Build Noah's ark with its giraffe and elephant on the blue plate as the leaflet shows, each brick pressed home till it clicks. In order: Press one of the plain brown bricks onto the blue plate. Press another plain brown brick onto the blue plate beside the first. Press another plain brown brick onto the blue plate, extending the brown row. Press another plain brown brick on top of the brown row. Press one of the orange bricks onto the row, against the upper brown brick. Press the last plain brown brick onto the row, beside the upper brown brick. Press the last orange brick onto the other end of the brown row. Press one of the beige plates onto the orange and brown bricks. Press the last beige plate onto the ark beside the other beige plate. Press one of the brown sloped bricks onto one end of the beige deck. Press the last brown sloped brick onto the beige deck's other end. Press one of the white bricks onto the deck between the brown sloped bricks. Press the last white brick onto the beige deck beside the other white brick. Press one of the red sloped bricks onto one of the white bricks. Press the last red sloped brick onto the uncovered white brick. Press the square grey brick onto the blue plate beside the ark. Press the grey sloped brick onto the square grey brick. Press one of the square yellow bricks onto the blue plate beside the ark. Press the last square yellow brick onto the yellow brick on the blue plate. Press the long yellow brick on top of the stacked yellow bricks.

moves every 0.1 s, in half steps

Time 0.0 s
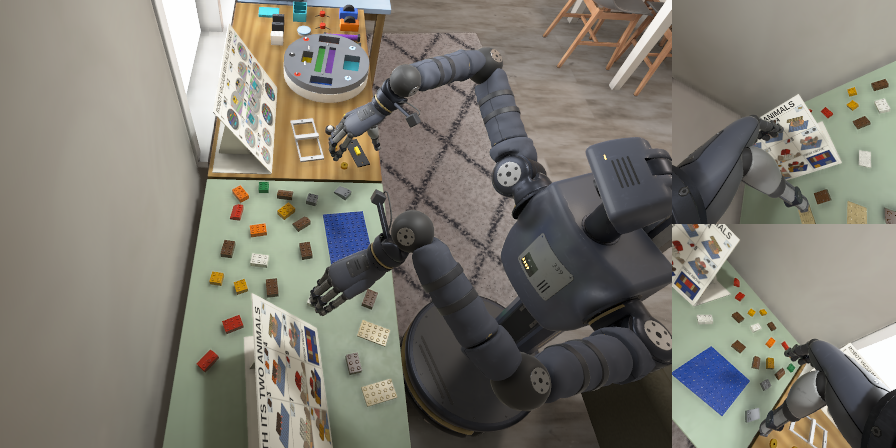C555 R530715453500600500406500466096t515488623i521606624m504606625r487607622l472604602e615685510 L521705349500600500594500534096t515512623i521394624m504394625r487393622l472396602e595686302

hold
R500496500 L500496500
R500486500e500486500 L500486500e500486500
R500472500e500470500 L500472500e500472500
R502460499e500460500 L502460499e500460500
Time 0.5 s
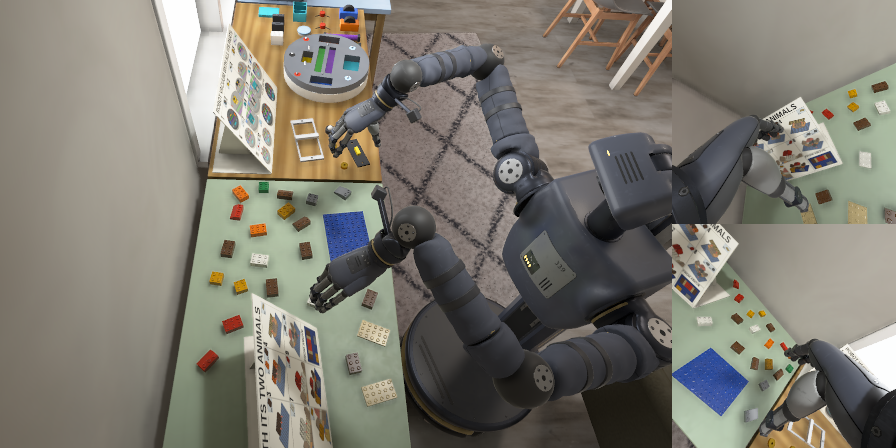C555 R530712453500600500406500466096t515488623i521606624m504606625r487607622l472604602e615682510 L521702349500600500594500534096t515512623i521394624m504394625r487393622l472396602e595683302

R502450499e499458498 L503450500e500456503
R500450500e497458500 L500450500e500454503
R500452500e500458500 L500454500e500454503
R500460500e500460500 L500460500e500460500
R500462500e500462500 L500460500e500462500
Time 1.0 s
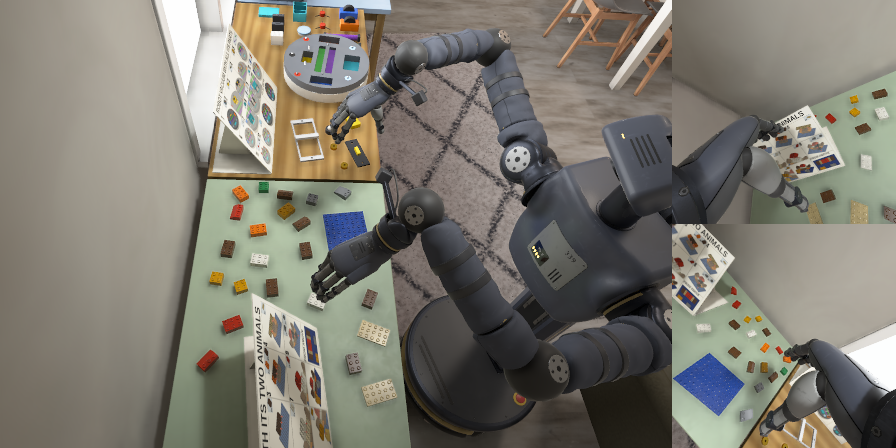C555 R530700453500600500406500466096t515488623i521606624m504606625r487607622l472604602e614670510 L521690349500600500594500534096t515512623i521394624m504394625r487393622l472396602e595671302

R500464500e500462500 L500464500e500462500
R500462500e500462500 L501462502e500462500
R500460500e500462500 L500460500e500462500
R500460500e500462500 L500460500e500462500
R502464499e501462502 L500464500e499462498
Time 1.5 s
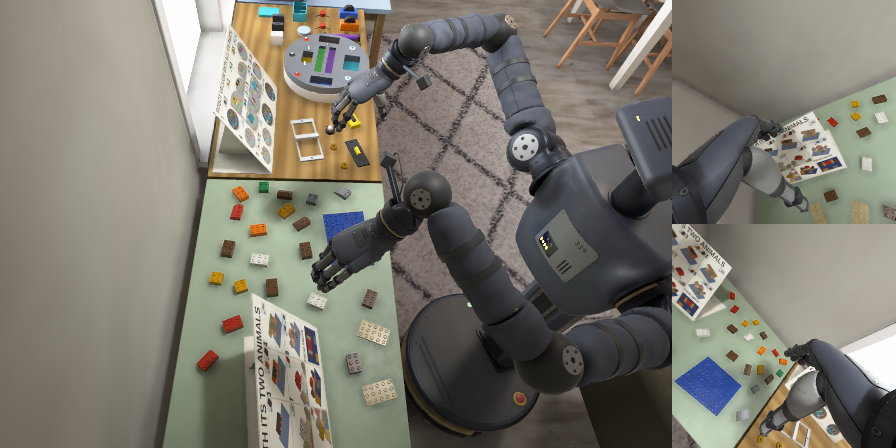C555 R530688453500600500406500466096t515488623i521606624m504606625r487607622l472604602e614660510 L521678349500600500594500534096t515512623i521394624m504394625r487393622l472396602e595661302

R502460499e501458502 L500460500e499460498
R500458500e500456500 L502458499e500458497
R500464500e503458500 L502464499e500460497
R500476500e503466500 L500476500e499470496
hold
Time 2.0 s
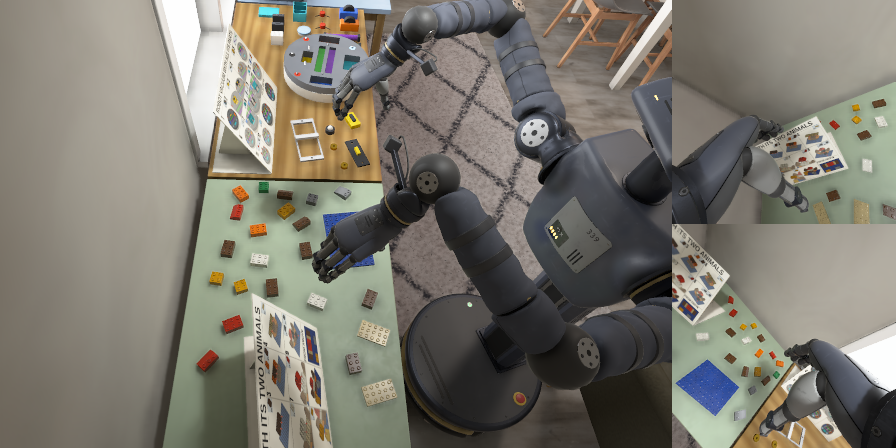C555 R530680453500600500406500466096t515488623i521606624m504606625r487607622l472604602e615649510 L521670349500600500594500534096t515512623i521394624m504394625r487393622l472396602e595651302

R500498500
hold
hold
hold
L517520504500502500500
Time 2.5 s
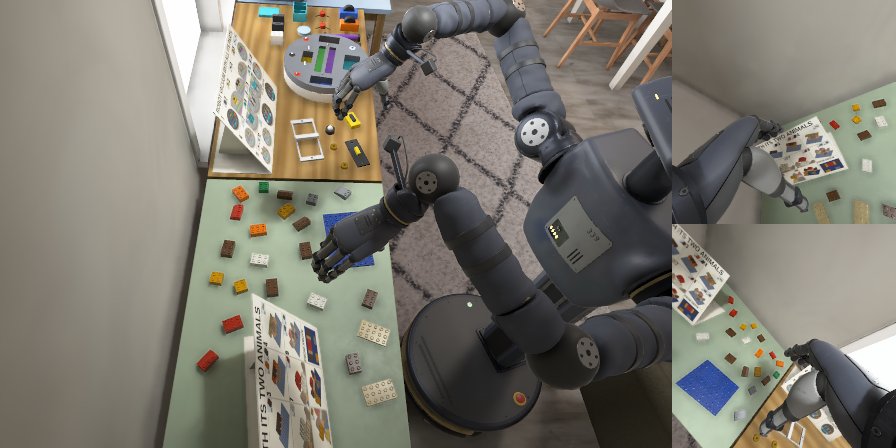C555 R530680453500600500406500466096t515488623i521606624m504606625r487607622l472604602e615649510 L521670349500600500594500534096t515512623i521394624m504394625r487393622l472396602e595651302

L532544509500504500500
L546566513500508500500
L555578518500514500500
L561586519500518500500e510548457
L562586520500520500500
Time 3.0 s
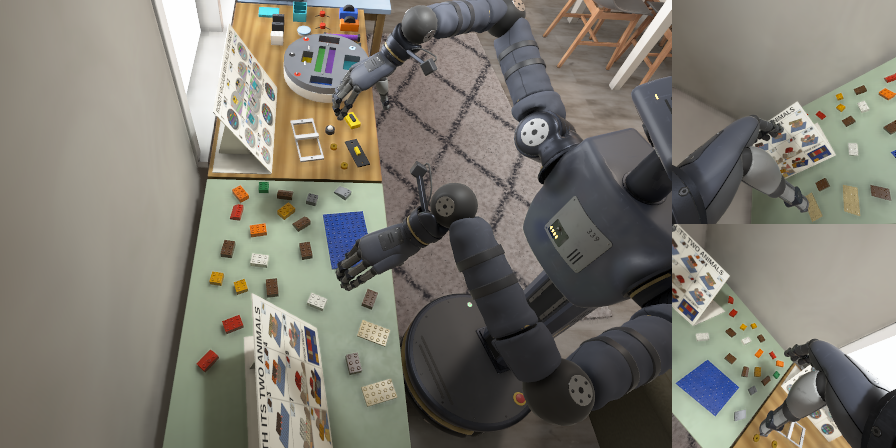C555 R530680453500600500406500466096t515488623i521606624m504606625r487607622l472604602e615649510 L533687354499600500597501525096t515512623i521394624m504394625r487393622l472396602e596661292

L562586520500520497500
L561588522500520497500
L559588520500518500500
L559586520500518500500
L561586522502520499500e514548480
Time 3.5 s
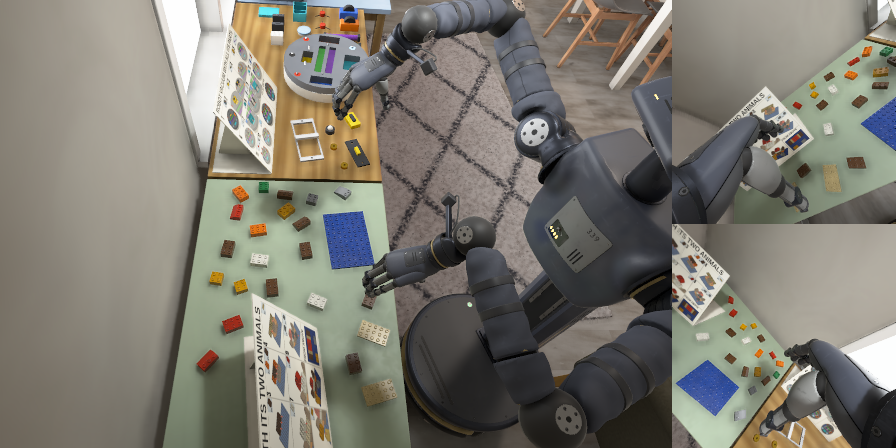C555 R530680453500600500406500466096t515488623i521606624m504606625r487607622l472604602e615649510 L551713360500600500600500505096t515512623i521394624m504394625r487393622l472396602e600676285

L562588520502520499500e516546481
L561588519499520498500e514548488
L559588520499520498500e513550491
L561586522500520500500e515550495
L561586522500518500500e516554497
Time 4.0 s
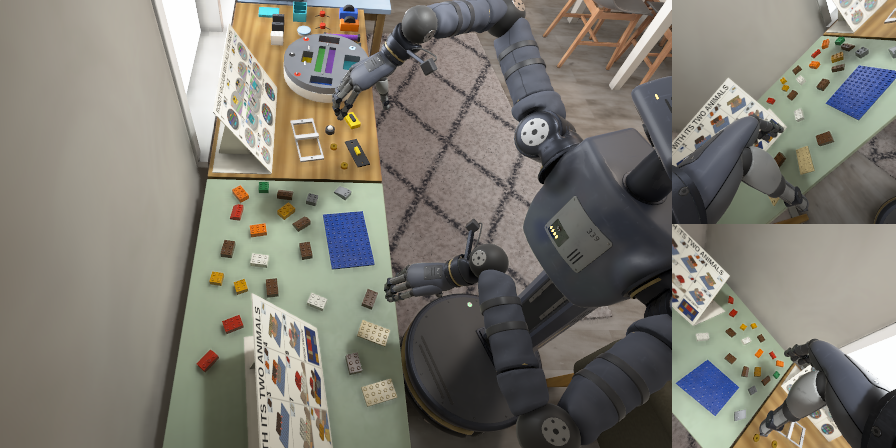C555 R530680453500600500406500466096t515488623i521606624m504606625r487607622l472604602e615649510 L567737365500600500599500487096t515512623i521394624m504394625r487393622l472396602e603689282

L559584520500518500500e517554498
L558582519502518499500e517548498
L551572517502514499500e515542503
L541560514500508500500e512538505
L532544512500504500500
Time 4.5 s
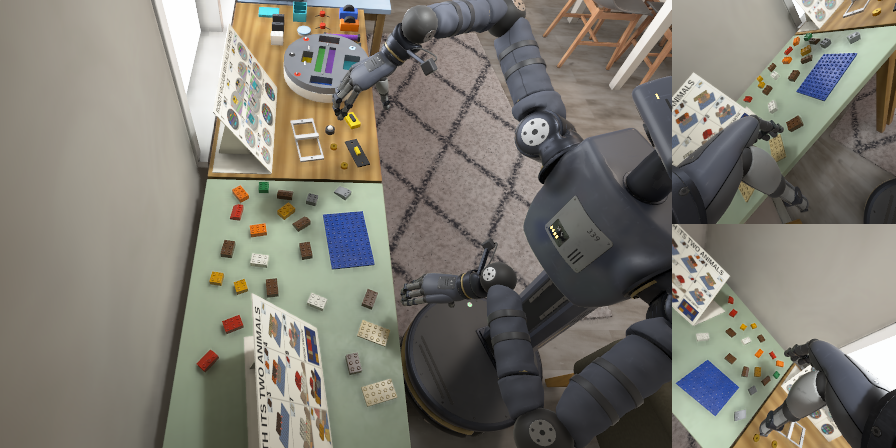C555 R530680453500600500406500466096t515488623i521606624m504606625r487607622l472604602e615649510 L581756370500600500597500475096t515512623i521394624m504394625r487393622l472396602e608702282

L522532507500502500500
L511516504
hold
hold
hold
Le518532500
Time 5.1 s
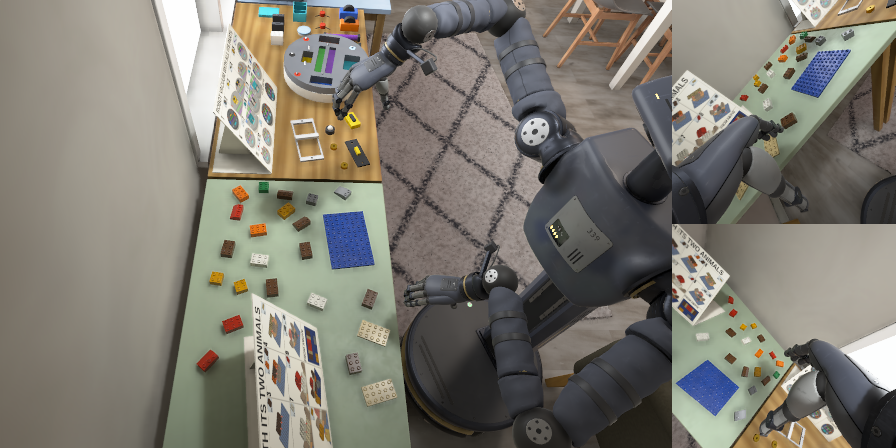C555 R530680453500600500406500466096t515488623i521606624m504606625r487607622l472604602e615649510 L583759371500600500597500474096t515512623i521394624m504394625r487393622l472396602e609705283

Le540566500
Le551580504
Le553578512
Le555576518
Le556572523
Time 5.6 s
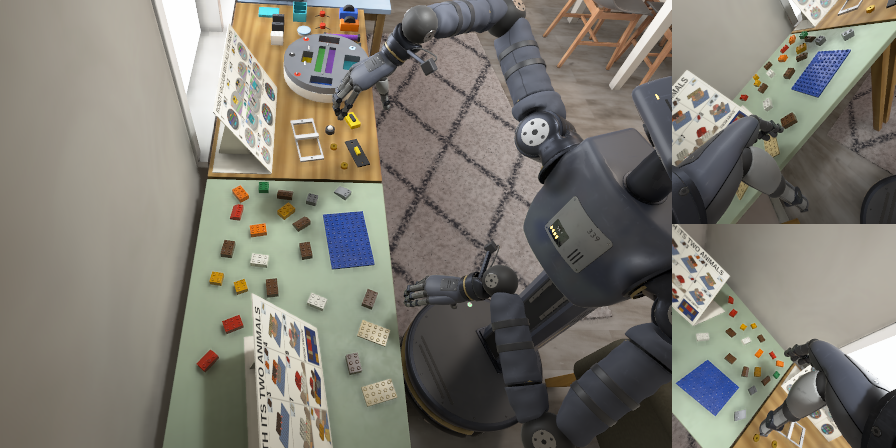C555 R530680453500600500406500466096t515488623i521606624m504606625r487607622l472604602e615649510 L583759371500600500597500474096t515512623i521394624m504394625r487393622l472396602e621724285

Le557568530
Le558566537
Le559562541
Le559558547
Le558552553
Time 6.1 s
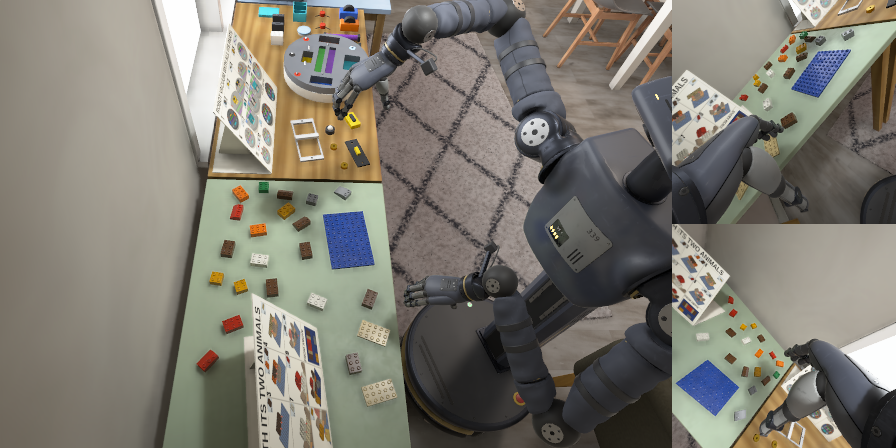C555 R530680453500600500406500466096t515488623i521606624m504606625r487607622l472604602e615649510 L583759371500600500597500474096t515512623i521394624m504394625r487393622l472396602e637741295

Le560548557
Le560542564
Le557536567
Le539524548
hold
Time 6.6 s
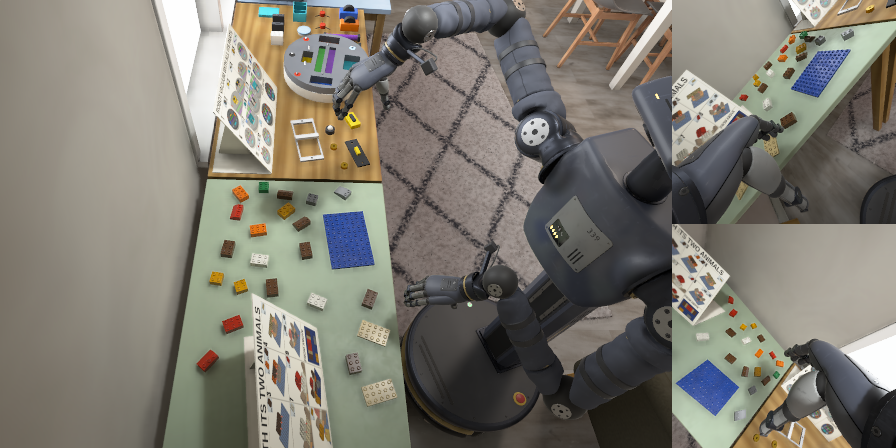C555 R530680453500600500406500466096t515488623i521606624m504606625r487607622l472604602e615649510 L583759371500600500597500474096t515512623i521394624m504394625r487393622l472396602e651751311

hold
hold
B500500503
B500500513
B500500529
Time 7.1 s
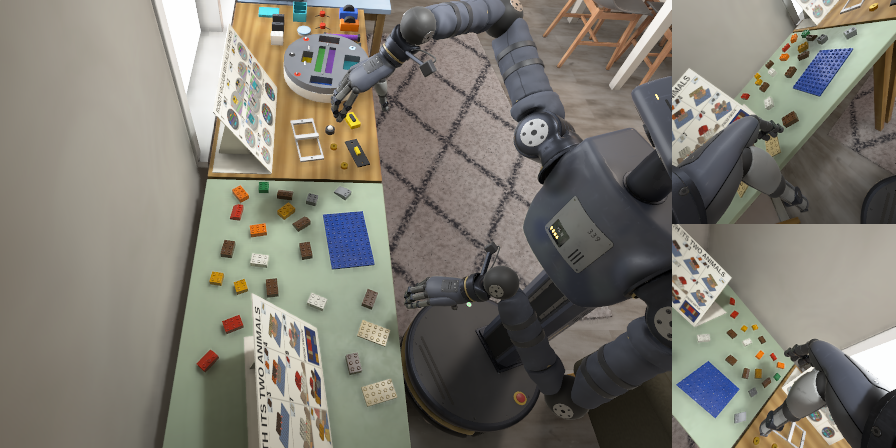C555 R530680452500600500406500465096t515488623i521606624m504606625r487607622l472604602e613649509 L583759370500600500597500475096t515512623i521394624m504394625r487393622l472396602e652751311

R499500496 L500500497 B500500544
B500500556
B500500566
R511500504 L510502502 B500500573
B500500574
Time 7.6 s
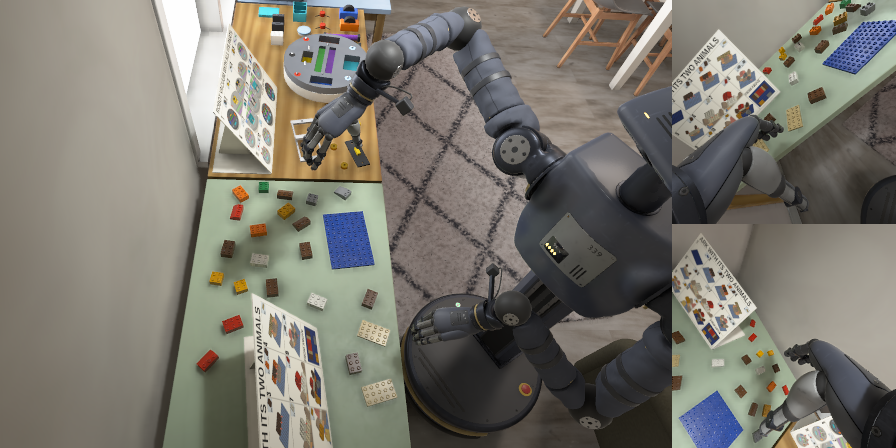C555 R514681414502600501417502444096t515488623i521606624m504606625r487607622l472604602e591648496 L587760348501600501600499499096t515512623i521394624m504394625r487393622l472396602e669752309

B499500572
B499500569
R506504510 B500500562
R501508510 B501500553
R502506511 B501500540
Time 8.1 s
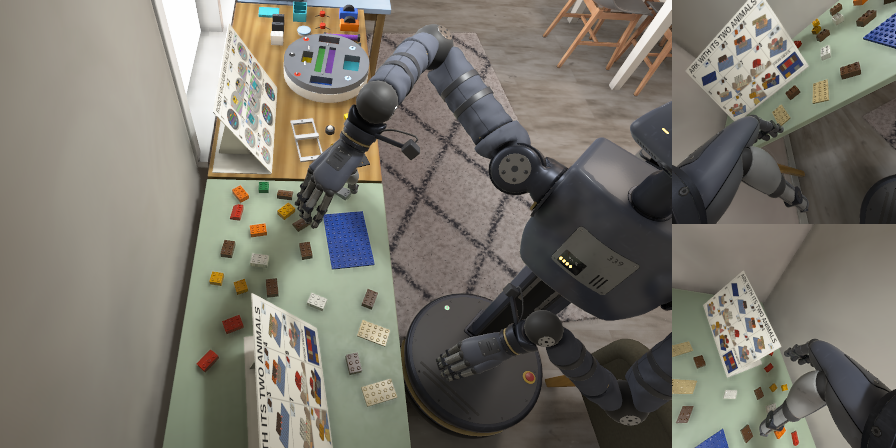C555 R514680383501600500431501427096t515488623i521606624m504606625r487607622l472604602e569648476 L599759333500600500598500521096t515512623i521394624m504394625r487393622l472396602e688752312

R507502515501498502500e470500478 L502500506 B500500526
B500500511
R506502513 L501502507 B505500502
B515500498
B527500498
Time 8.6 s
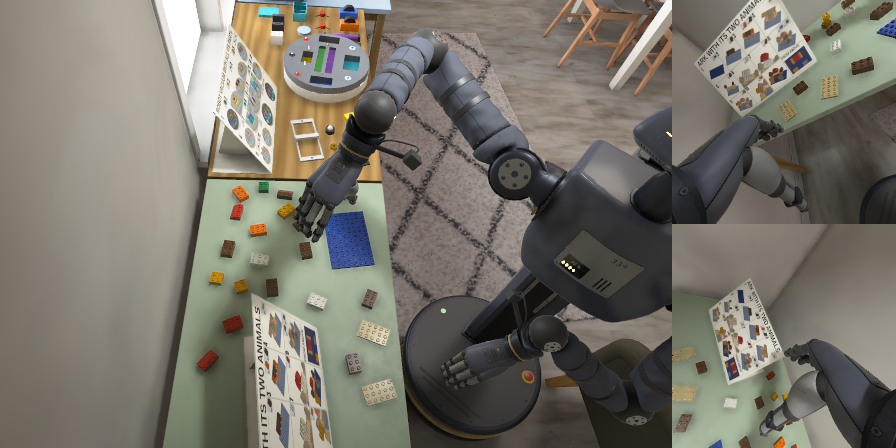C555 R513679374500600500435500424096t515488623i521606624m504606625r487607622l472604602e563647469 L599759328500600500597500525096t515512623i521394624m504394625r487393622l472396602e690752312

B539500498
L496504495 B548500498
B556500498
R500500503 B561500499
B566500499
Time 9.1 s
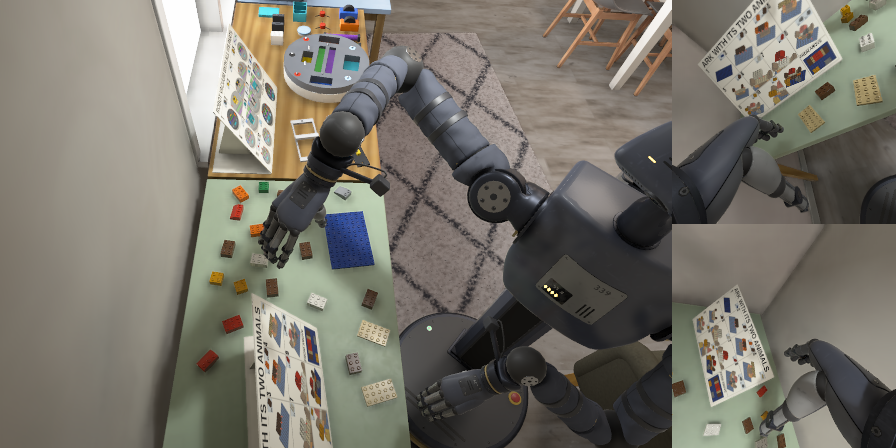C555 R499678359499600499435499424096t515488623i521606624m504606625r487607622l472604602e544648448 L584758312499600499597501525096t515512623i521394624m504394625r487393622l472396602e671751291

R477516473 B567500500
R486508481 B566500500
B561500499
B554500499
R508494509498502501500 B545500499
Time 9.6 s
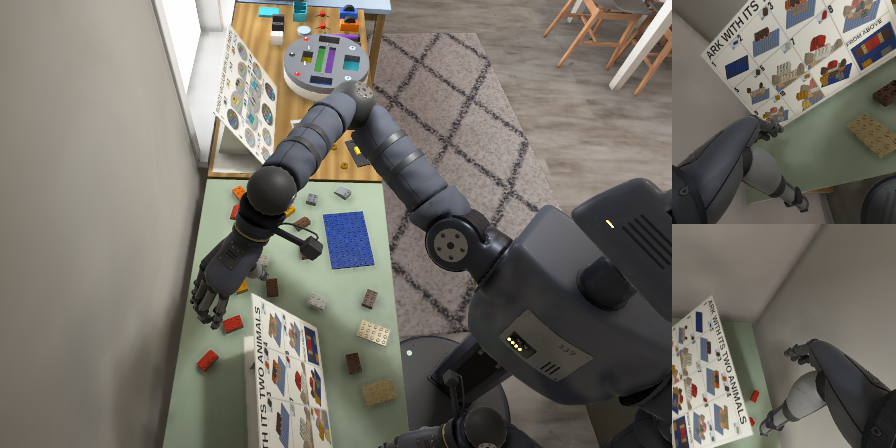C555 R472680329500600501435501424096t515488623i521606624m504606625r487607622l472604602e520648421 L558759282500600500597500525096t515512623i521394624m504394625r487393622l472396602e649751265

B536500499
B525500500
B513500500
B503500496
B499500486
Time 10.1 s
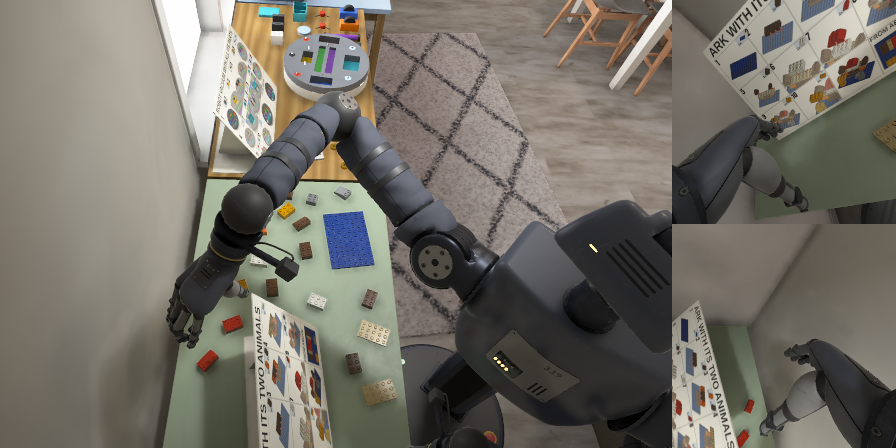C555 R466680323500600501434501425096t515488623i521606624m504606625r487607622l472604602e513648413 L552759276500600500597500524096t515512623i521394624m504394625r487393622l472396602e641751256

B499500473
B500500459
R496504498 B500500447
R500502503 L498500501 B500500437
L501498504 B500500431
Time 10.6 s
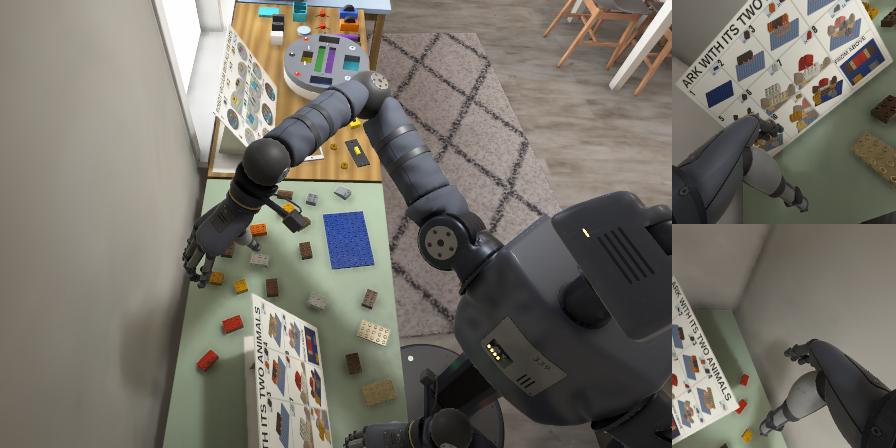C555 R467680347500600501423501437096t515488623i521606624m504606625r487607622l472604602e528648429 L544759287500600500600500508096t515512623i521394624m504394625r487393622l472396602e629751254

R504496505 B500500426
B500500425
B500500426
B500500430
B500500436
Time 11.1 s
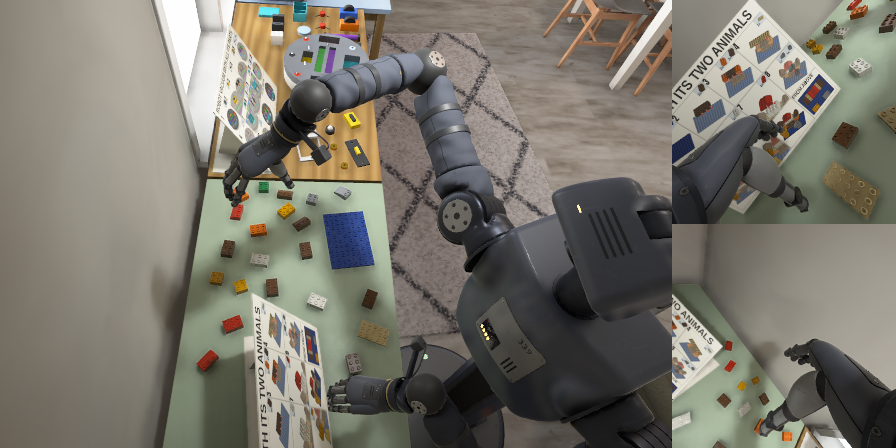C555 R478680388500600500408500460096t515488623i521606624m504606625r487607622l472604602e559648450 L536759309500600500598500481096t515512623i521394624m504394625r487393622l472396602e608751254

B500500446
B500500457
R499500496 B500500470
B500500484
R498500494 L500500497
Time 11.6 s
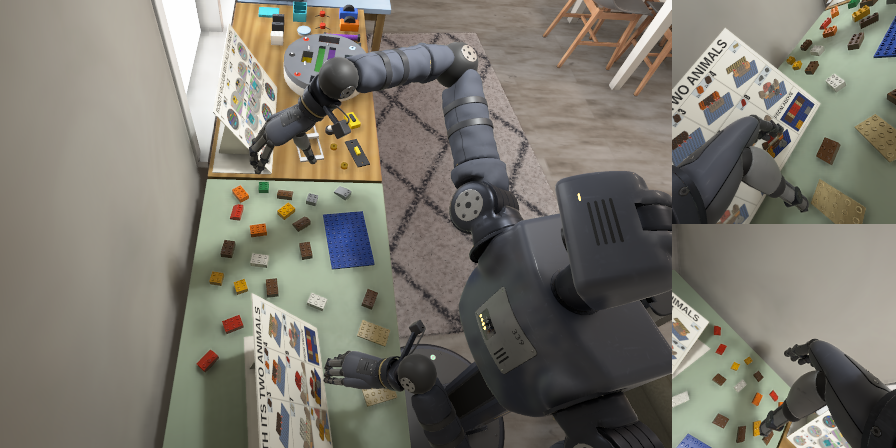C555 R488680408500600500404500473096t515488623i521606624m504606625r487607622l472604602e577648458 L534759322500600500594500467096t515512623i521394624m504394625r487393622l472396602e597751257

hold
hold
hold
R501500502
hold
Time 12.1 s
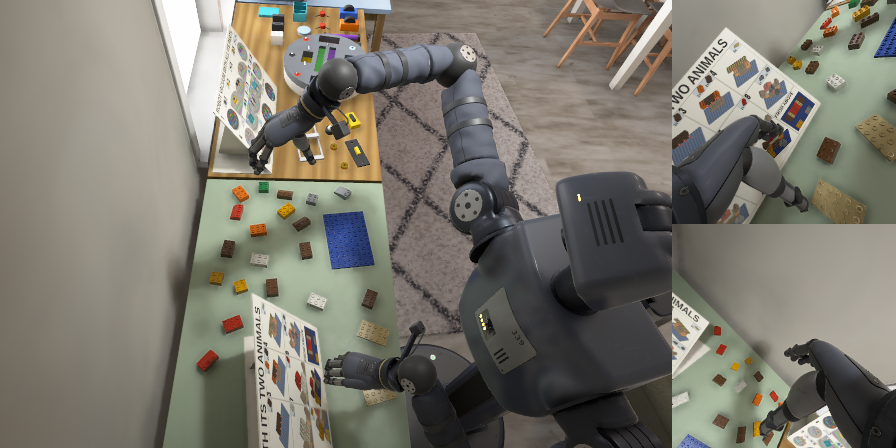C555 R488680408500600500404500473096t515488623i521606624m504606625r487607622l472604602e576648458 L534759321500600500594500467096t515512623i521394624m504394625r487393622l472396602e597751257

hold
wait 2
Ri501500500r500492501l500499501
Ri502500500m501500500r500462496l502480507
Rm502500500r502437471l505448498
Ri502500500m502500500r502446450l507437471
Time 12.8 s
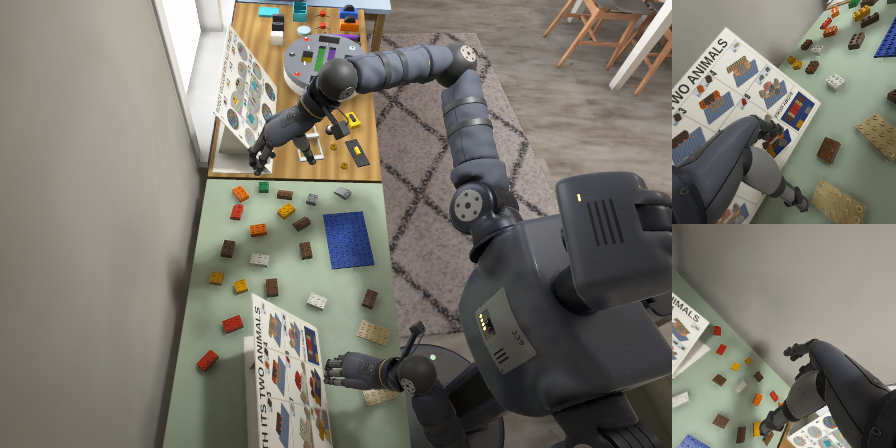C555 R487680408500600500404500473096t515488623i523605624m505606625r487567616l474581609e576648458 L534759321500600500594500467096t515512623i521394624m504394625r487393622l472396602e597751257

Rr502472451l505458452
Rr501495472
Rl500500482
Rr500501497
R505514496500498500500t500508501i500489501m500492500r500500498l501500498 L490488498
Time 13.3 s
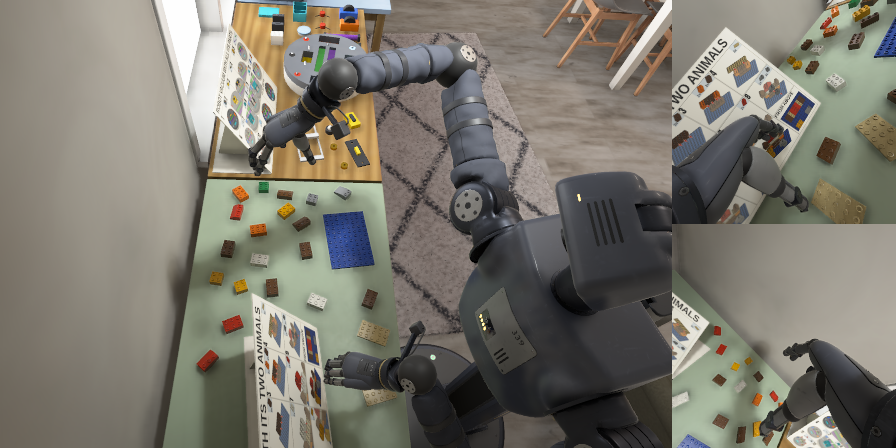C555 R487680408500600500404500473096t515488623i524605624m506606625r490540567l478539561e576648458 L534759321500600500594500467096t515512623i521394624m504394625r487393622l472396602e597751257

R512536490500494500500t500512501i500485501m500488500r500500499 L474470494
R521562485500480500500t500512501i500487500m500488500 L456450488e435478498
R528584481500462500500t500512500i500489500m500488500 L442432484e401456474
R530596480500450500500t500511500i500495500m500488500 L436428484e391440462
R528600481500446500500t500506500i500495500m500495500 L443436486e404436462
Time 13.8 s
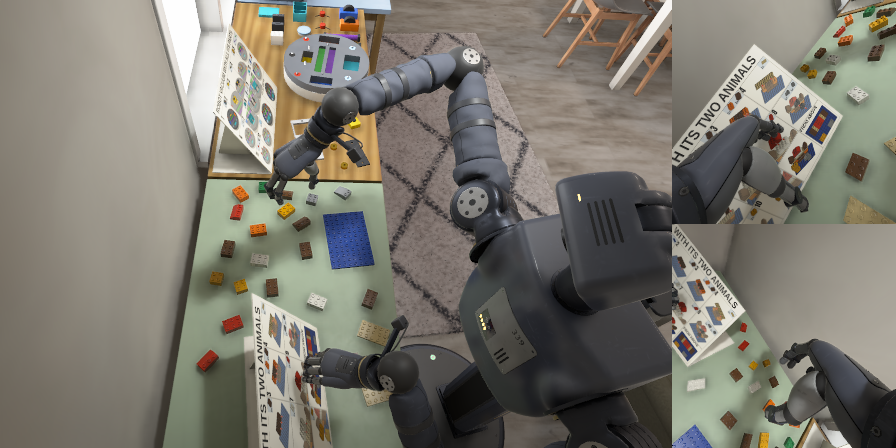C555 R493697404500600501413500450067t515505624i524586625m506588625r490540566l479539560e581651459 L522745318500600500594500467096t515512623i521394624m504394625r487393622l472396602e578743253

R529602485500446500500t500505500m500495500 L457450487e427442465
R528602489500444500500t500508500i500495500r500500499l500500499 L471462491e448452471
R525602495500444500500t500502500i500499500m500498500r501500500 L482478494e469468479
R520604501500444500500r501500500 Le487484490
R515604508500442500500r500500501 L497498500
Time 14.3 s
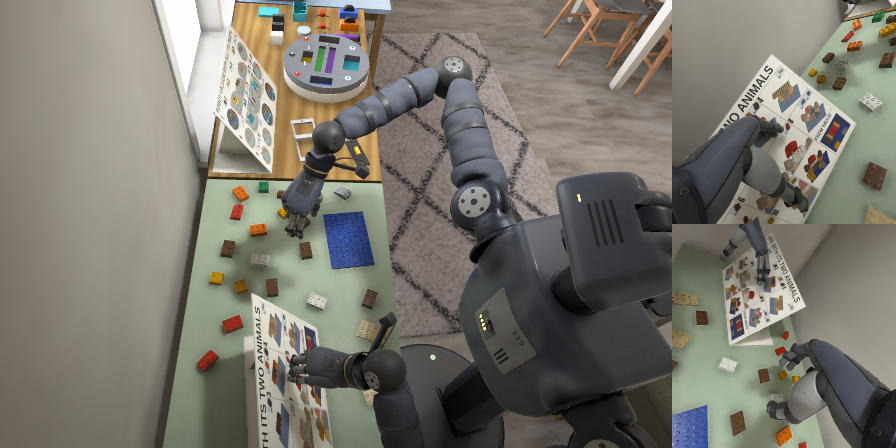C555 R500728402500600500453500412058t515511624i524583625m506584625r491540566l479539559e577658460 L514737316500600500594500467096t515512623i521394624m504394625r487393622l472396602e566732247

R512604516500442500500r499500500
R505602525500444500500
R502600533501444502500
R497598537501444502500
R497598537500444500500
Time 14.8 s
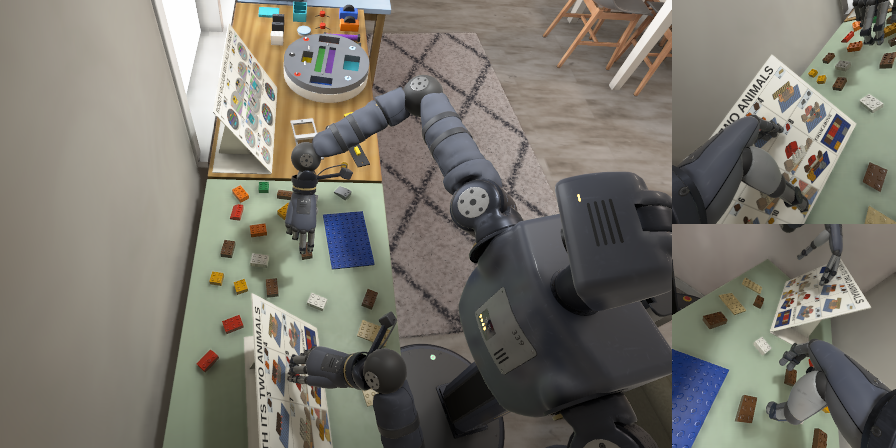C555 R501752408500600500498500400058t515510624i524583625m506584625r490540566l479539559e564671459 L514737316500600500594500467096t515512623i521394624m504394625r487393622l472396602e566732247

R496590532500452500500
R498578525501468502500
R497562518501482502500
R499546511
R500528506
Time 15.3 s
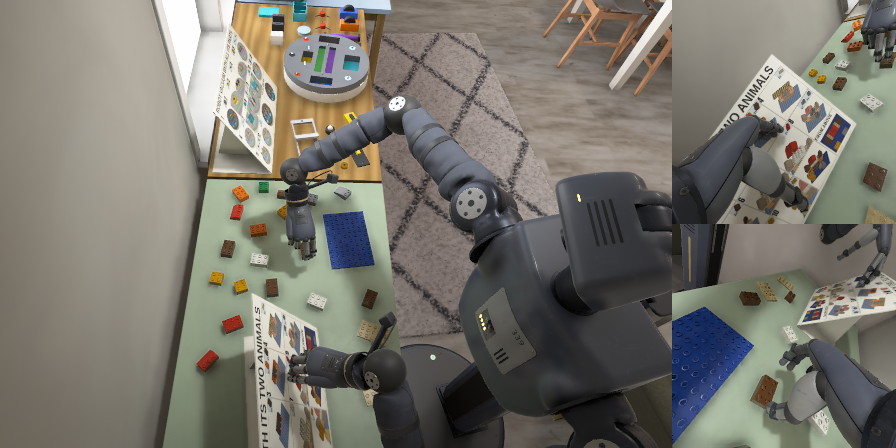C555 R501773415500600500524500403058t515510624i524583625m506584625r490540566l479539559e555683455 L514737316500600500594500467096t515512623i521394624m504394625r487393622l472396602e566732247

R501512502
hold
hold
hold
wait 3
Re506512500
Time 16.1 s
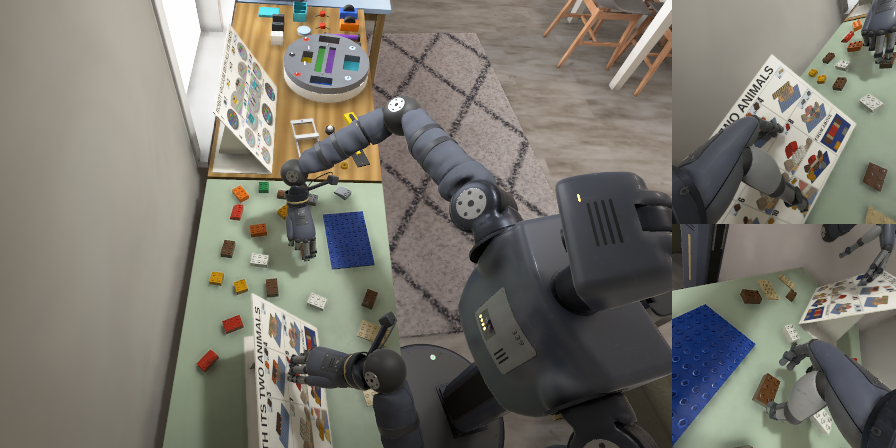C555 R501773415500600500524500403058t515510624i524583625m506584625r490540566l479539559e555683455 L514737316500600500594500467096t515512623i521394624m504394625r487393622l472396602e566732247

hold
Re508518501
Re508520501
Re511522501
Re510524499
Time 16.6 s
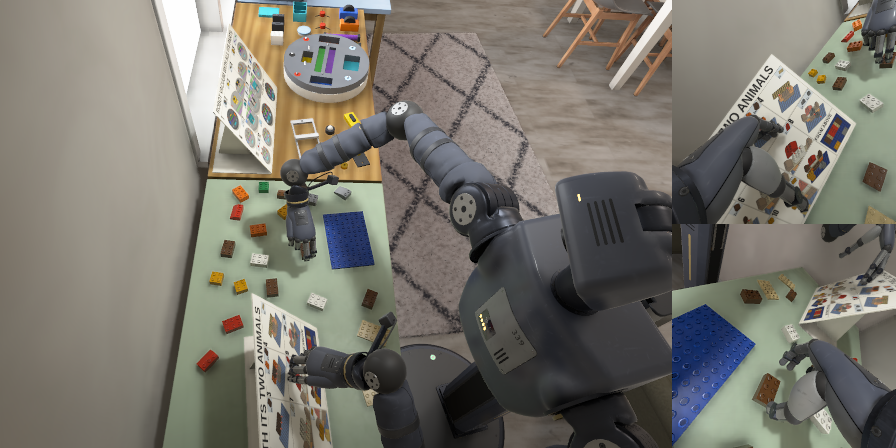C555 R501773415500600500524500403058t515510624i524583625m506584625r490540566l479539559e557688455 L514737316500600500594500467096t515512623i521394624m504394625r487393622l472396602e566732246

Re513526500
Re514530498
Re516534497
Re519540494
Re521550490
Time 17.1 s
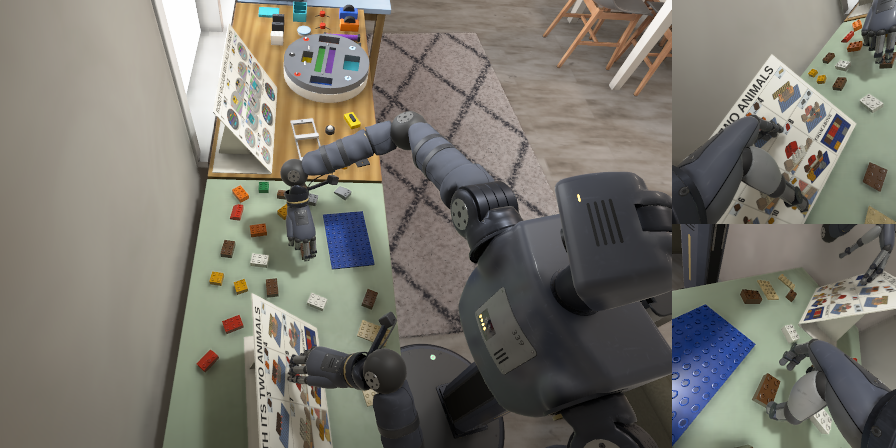C555 R501773415500600500524500403058t515510624i524583625m506584625r490540566l479539559e562696454 L514737316500600500594500467096t515512623i521394624m504394625r487393622l472396602e566732247

Re519554486
Re518558482
Re517562477
R499500498e516566470
Re513568463
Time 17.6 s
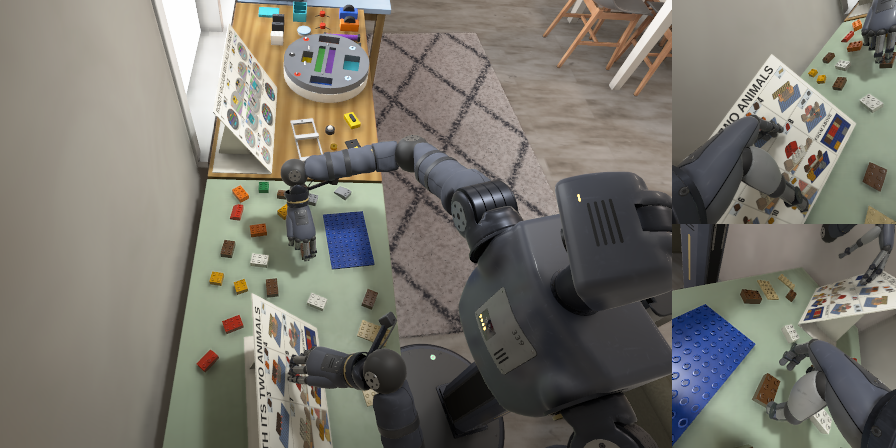C555 R501773415500600500524500403058t515510624i524583625m506584625r490540566l479539559e567712449 L514737316500600500594500467096t515512623i521394624m504394625r487393622l472396602e566732247

Re509566458
Re505564454
Re501562449
Re498552454
hold
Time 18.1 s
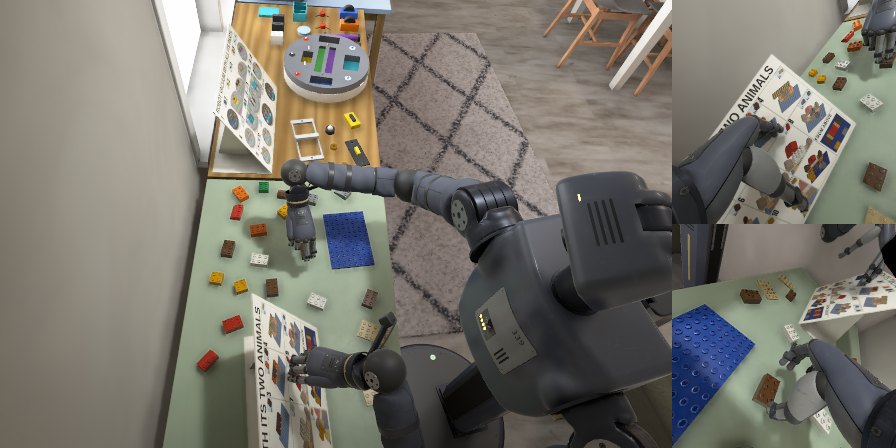C555 R501773415500600499524499403058t515510624i524583625m506584625r490540566l479539559e568729437 L514737316500600500594500467096t515512623i521394624m504394625r487393622l472396602e566732247

hold
hold
R501504504
R499510508e500492506
R498516507502502499500e501488510
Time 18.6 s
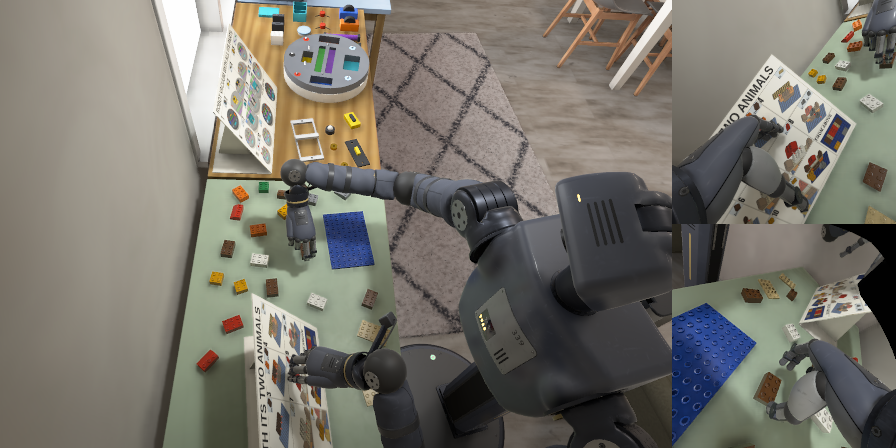C555 R501774415500600500524500403058t515510624i524583625m506584625r490540566l479539559e568729436 L514737316500600500594500467096t515512623i521394624m504394625r487393622l472396602e566732247

R498520504e501490510
R501524502
R501526502
R500522500
R500516500t500504500i500496500m500496500
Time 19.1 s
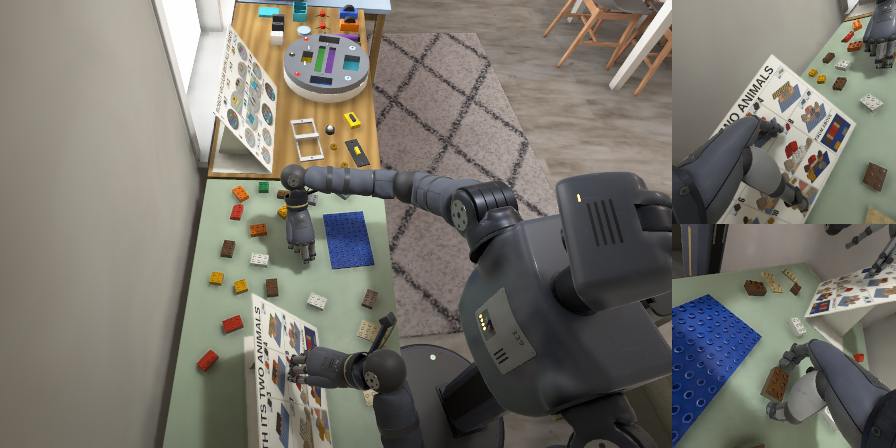C555 R500780417501600500523500403058t515510624i524583625m506584625r490540566l479539559e568729437 L514737316500600500594500467096t515512623i521394624m504394625r487393622l472396602e566732247

R502510499t500505500i500495500m500495500
Rt500505500i500495500m500495500
R500502500t500504500i500495500m500495500
Rt500504500i500495500m500495500
Rt500504500i500495500m500495500
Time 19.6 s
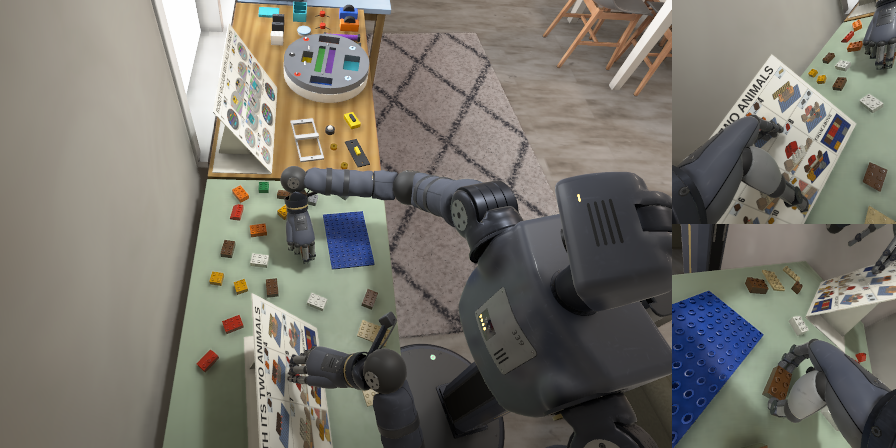C555 R500782416500600500524500403047t515516624i524577625m506577625r490540566l479539559e568729437 L514737316500600500594500467096t515512623i521394624m504394625r487393622l472396602e566732247

Rt500499500i499500500m500498500
Rt500507499i500498500m500497499r500500499
Rt501514498i499494499m500495498r500500497l500501498
Rt501520496i499491498m500492497l501500497
Rr500500497l501501497
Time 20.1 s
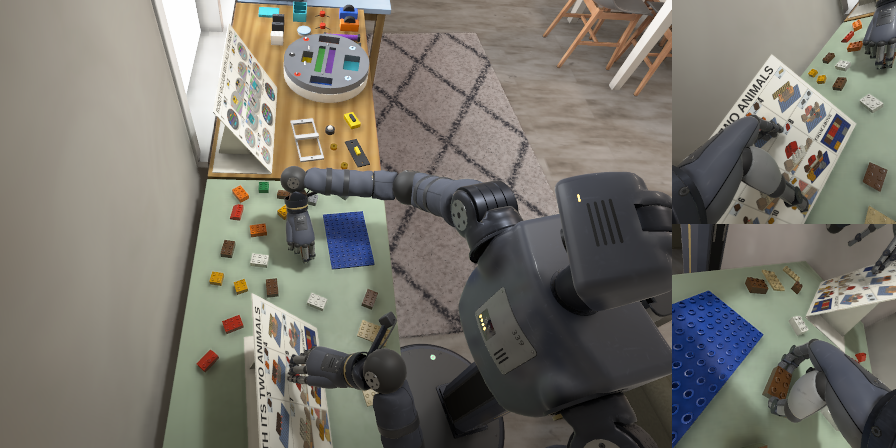C555 R500782416500600500523500403043t515517624i524575625m506575625r490540564l479539558e568729437 L514737316500600500594500467096t515512623i521394624m504394625r487393622l472396602e566732247

R503496500t501519497i499490499m500490498r500500497l501501498
R510476505l501500498
R520456511500506500500r500500497l500500498
R530458516500526500500l500500498
R538470520500546500500
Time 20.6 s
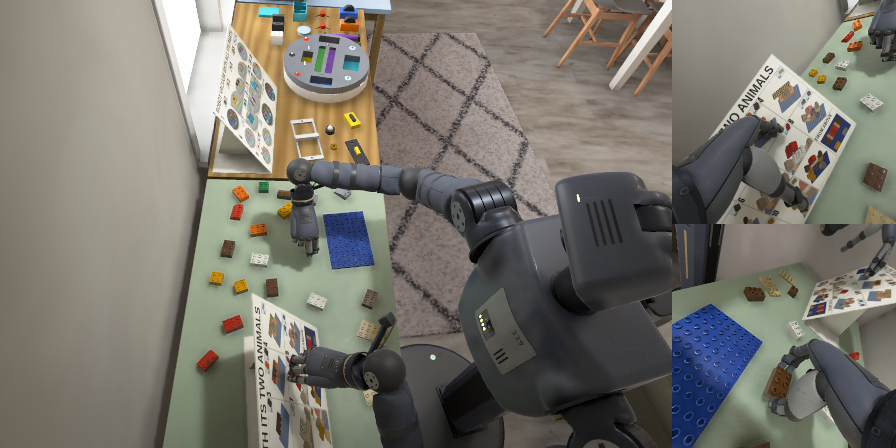C555 R504775419500600501516500401042t515517624i523575626m506575625r490540560l479540554e574728440 L514737316500600500594500467096t515512623i521394624m504394625r487393622l472396602e566732247

R540480521500554500500r500501497l500501498
R537486521500556500500
R534490521499556498500
R534492521499556498500r500501499l500501499
R535494520500556500500
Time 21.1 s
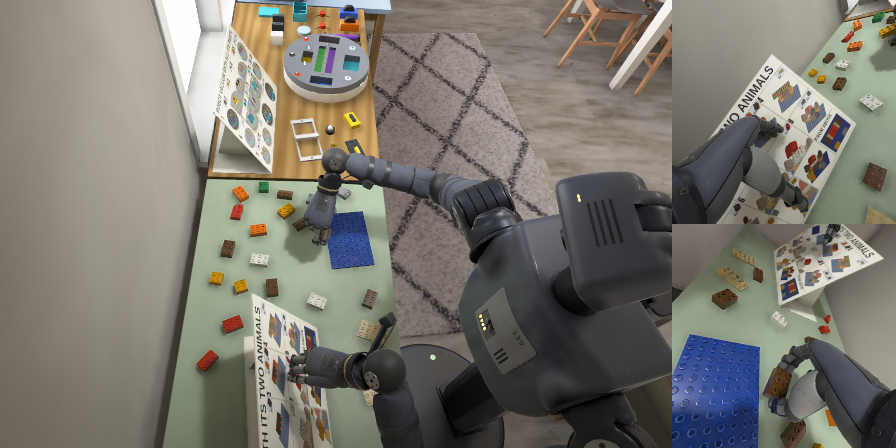C555 R514771424501600500465500406042t515517624i523575626m506575625r490541557l478541552e595731437 L514737316500600500594500467096t515512623i521394624m504394625r487393622l472396602e566732247

R537496518500556500500e571522460
R537496521502556499500t502519496r500501499
R537498521502556499500
R535498520500556500500
R535500520500556500500
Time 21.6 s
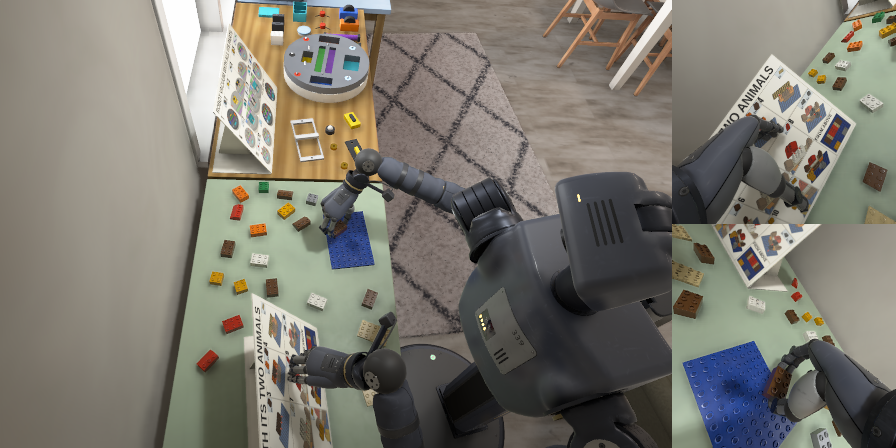C555 R524770430501600499422500437042t515517624i523575626m506575625r490542556l478542551e614736426 L514737316500600500594500467096t515512623i521394624m504394625r487393622l472396602e566732247

R535502520500556500500
R537504521499554498500
R540512521499548498500
R540520521500540500500e550490463
R530526516500524500500e540486482
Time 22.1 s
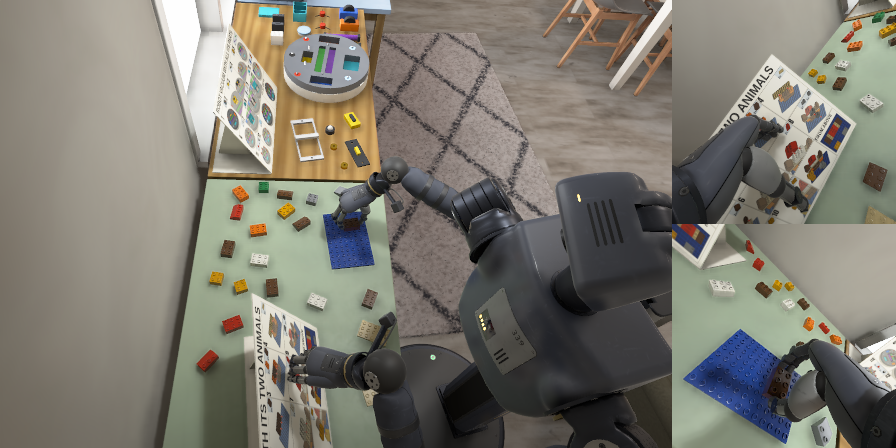C555 R534773436501600498402500479042t516517624i523575626m506575625r490542556l478542551e627737413 L514737316500600500594500467096t515512623i521394624m504394625r487393622l472396602e566732247

R518526511
R507518505
hold
hold
hold
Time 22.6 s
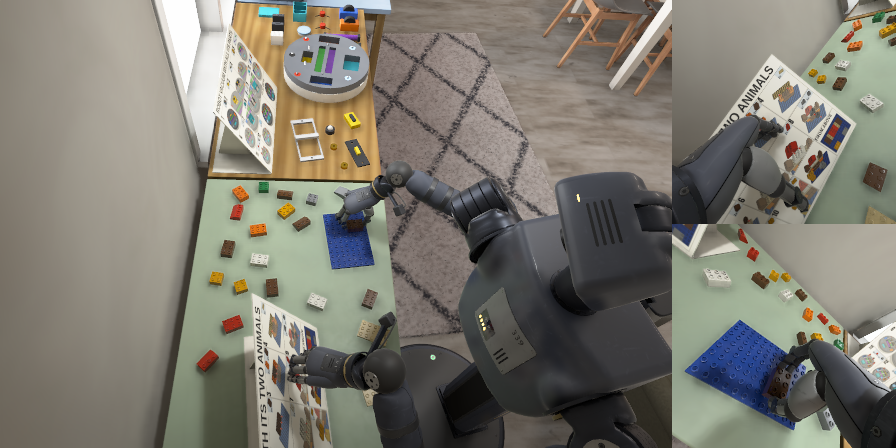C555 R536776437501600498402500482042t516517624i523575626m506575625r490542556l478542551e630736412 L514737316500600500594500467096t515512623i521394624m504394625r487393622l472396602e566732247

R501504504501498502500
R501508507
R500510506e502494506
R498510501e505490509
hold
